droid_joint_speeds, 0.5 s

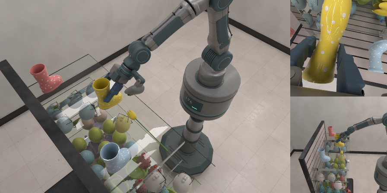R joints 14 13 107 15 16 -18, 668 -135 294, 70 -9 -71, 14 99 0, 61. Torso joints 479. Camera 935 396 1068, -41 -44 -80, -73 68 0

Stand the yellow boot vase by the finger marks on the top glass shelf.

[0.16, 0.10, 0.07, 0.61, -0.11, -0.70, 0.42, 0.000]
